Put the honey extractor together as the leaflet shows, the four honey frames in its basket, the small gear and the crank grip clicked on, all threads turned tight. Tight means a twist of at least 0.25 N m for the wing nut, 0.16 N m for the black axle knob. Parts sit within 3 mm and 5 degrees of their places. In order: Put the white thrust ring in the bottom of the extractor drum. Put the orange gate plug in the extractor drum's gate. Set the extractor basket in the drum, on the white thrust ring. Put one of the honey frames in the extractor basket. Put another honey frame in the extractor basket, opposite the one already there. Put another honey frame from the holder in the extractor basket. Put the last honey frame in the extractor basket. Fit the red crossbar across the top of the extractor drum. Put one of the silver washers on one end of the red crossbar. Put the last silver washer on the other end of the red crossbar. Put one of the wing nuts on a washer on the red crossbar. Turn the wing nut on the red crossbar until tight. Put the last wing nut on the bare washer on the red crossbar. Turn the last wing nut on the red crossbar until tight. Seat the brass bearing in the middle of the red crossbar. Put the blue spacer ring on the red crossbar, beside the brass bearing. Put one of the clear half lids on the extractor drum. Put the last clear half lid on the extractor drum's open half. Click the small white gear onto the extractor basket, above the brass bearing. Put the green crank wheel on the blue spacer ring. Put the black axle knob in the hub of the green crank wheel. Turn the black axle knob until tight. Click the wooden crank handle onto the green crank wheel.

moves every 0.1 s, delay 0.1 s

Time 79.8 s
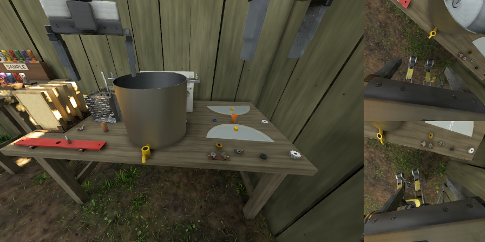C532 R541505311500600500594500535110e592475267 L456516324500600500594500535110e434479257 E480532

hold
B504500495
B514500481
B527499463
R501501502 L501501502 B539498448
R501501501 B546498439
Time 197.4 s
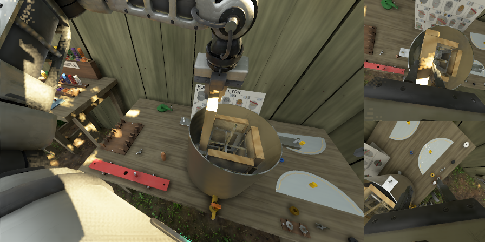C546 R618570282519597516564500423062e626526204 L524556328509594532597500474028e448494321 E526546

hold
L499497500
hold
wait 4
L499500500
L500503501
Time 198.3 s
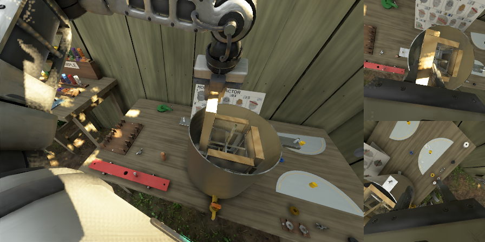C546 R618570282519597516564500423062e626526204 L524556328509594532597500474028e448494322 E526546

L500505502
L501505502
L500505501
L500505500
L500505499
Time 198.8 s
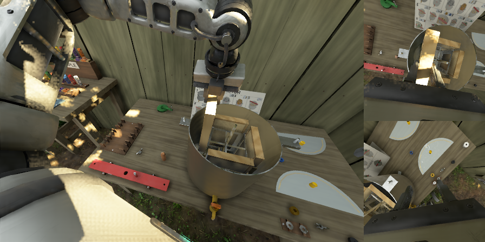C546 R618570282519597516564500423062e626526204 L524559329509594532597500474028e449496322 E526546

L500505499
L501504496501501501500
L502504495501502501500
L502506499499502501500
L502508504497501501500
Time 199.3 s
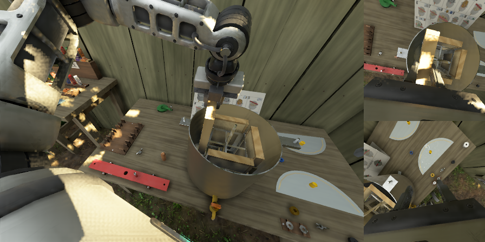C546 R618570282519597516564500423062e626526204 L525563328508594533596501473028e450497323 E526546

L501505505
hold
hold
hold
L500498499
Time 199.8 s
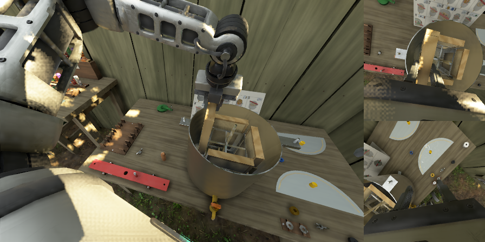C546 R618570282519597516564500423062e626526204 L525566330508595530596501472028e451500324 E526546

hold
L500502501500500501500
L501508503499499501500
L501516505498499501500
L501521506497500501500
L501527504
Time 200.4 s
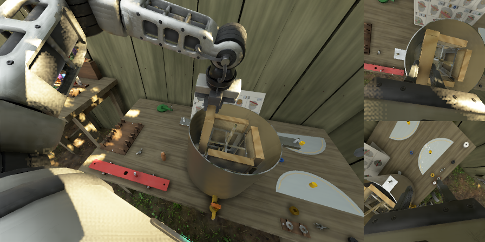C546 R618570282519597516564500423062e626526204 L526570331506596528596502473028e452502325 E526546

L500531501e507513504
L500534499500499500500e507514504
L499535499e508516504
L499535499e508517504
L499533499e509516503
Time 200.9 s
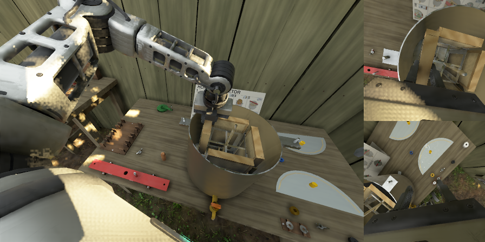C546 R618570282519597516564500423062e626526204 L526589332506596526596501473028e455510328 E526546

L499528499500499500500
L499520499
L499512499
L500507499
L500504500
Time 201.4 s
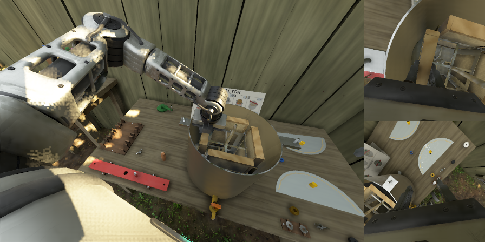C546 R618570282519597516564500423062e626526204 L526603332506596526597501474028e459518329 E526546

hold
hold
hold
L500498500
hold
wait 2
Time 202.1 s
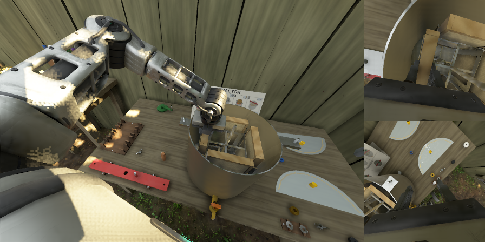C546 R618570282519597516564500423062e626526204 L526604332506596526597501474028e459519329 E526546

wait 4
L500498499500500500520
L500500500
L499501500
hold
L500501499
hold
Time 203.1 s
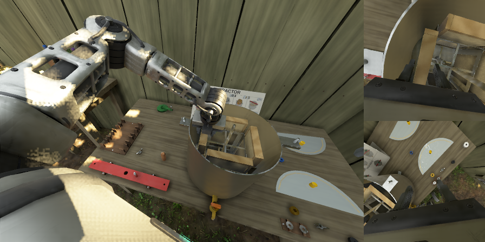C546 R618570282519597516564500423062e626526204 L526604333506596526597501474048e459519329 E526546

hold
L500493500
L500483500
L499470500
L496460499500500500524
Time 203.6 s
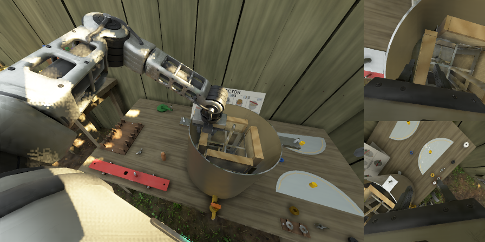C546 R618570282519597516564500423062e626526204 L526601332506596526597501474048e458517329 E526546

L483459497499497501500
L464465494497493501500
L448480490496488501500
L440497488496484501500e447496492
L439514488496481500500e450505490
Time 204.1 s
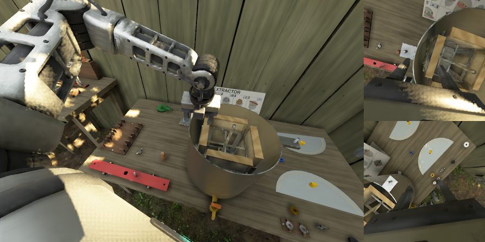C546 R618570282519597516564500423062e626526204 L512583330503597523599501484072e442508327 E526546

L442526488496478500500
L446535488496475500500
L450541488497474500500e462531490
L454545488497474500500e461540487
L455547489497474499500e464539482
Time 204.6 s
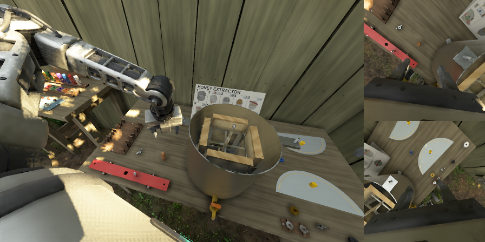C546 R618570282519597516564500423062e626526204 L482597323496599516597500525072e417517321 E526546

Re500500501 L456547489498474499500e464535477
L457546489498474499500e468527475
L457546489498474498500e470522472
L456545489497474497500e473515471
L455544489497474497500
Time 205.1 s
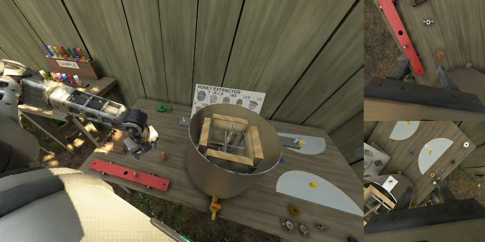C546 R618570282519597516564500423062e626526204 L458623317492599508574500568072e399534309 E526546

L454542489498474496500
L455540489498475495500
L457538490498477495500
L468532493499483497500
L481524495499490498500e500506498
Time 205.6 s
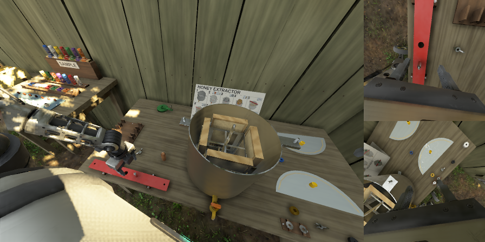C546 R618570282519597516564500423062e626526204 L434645311498600501535500594072e389536297 E526546

L493515498500496499500
hold
hold
L500500500500500500500
hold
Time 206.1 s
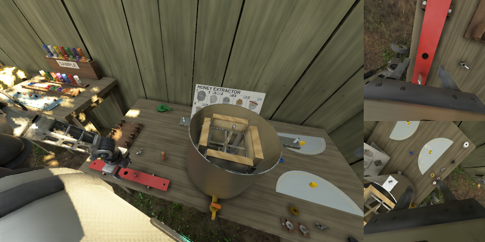C546 R618570282519597516564500423062e626526204 L429652310500600500526500597072e390538297 E526546

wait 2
L501507500
L501515500
L501518500
L501518501
L500517500
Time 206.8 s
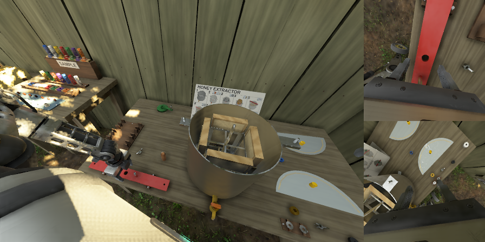C546 R618570282519597516564500423062e626526204 L429658310500600500526500597072e392541300 E526546

L500515500
L500509500
hold
hold
L500499500499500500460
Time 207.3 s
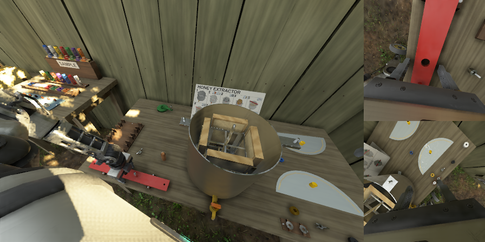C546 R618570282519597516564500423062e626526204 L429664310500600500526500597072e395546303 E526546

L500500500499500500460
L500500500500500500460
L500500500500500500490
L500500500500500500490
L500500500500500500490
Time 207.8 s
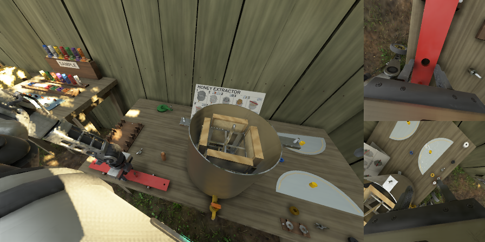C546 R618570282519597516564500423062e626526204 L430664310500600500526500597050e395545303 E526546

hold
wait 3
L500489500
L500476500
L501460501
L501448500
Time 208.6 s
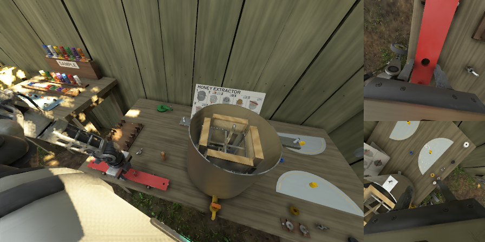C546 R618570282519597516564500423062e626526204 L429659310500600500526500597050e393542300 E526546

L502442501
L503442500
L504442501
L505443502
L507444503500501500500e490491470
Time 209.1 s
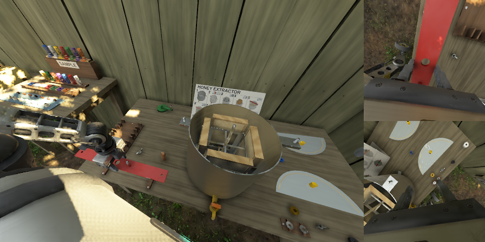C546 R618570282519597516564500423062e626526204 L430633310500600500526500597050e382529283 E526546

L509444503e493496475
L513444504e495500483
L517446505500500499500
L525451507500501499500
L533456510
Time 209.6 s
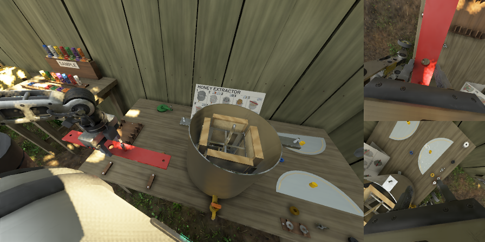C546 R618570282519597516564500423062e626526204 L436599312500600500527500596050e379526272 E526546

L542466511500502500500
L549475511
L554483510
L556489509
L556492508e546501553
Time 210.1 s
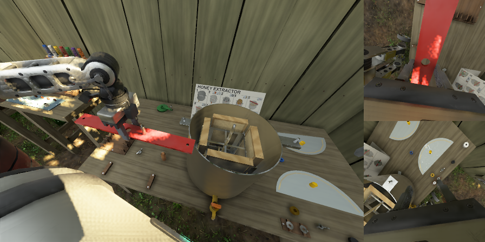C546 R618570282519597516564500423062e626526204 L459583317500600500528500596050e390530298 E526546

L557492506500500499500e549498547
L557493505e554497541
L557494504
L557493504500500499500
L557493504500499499500
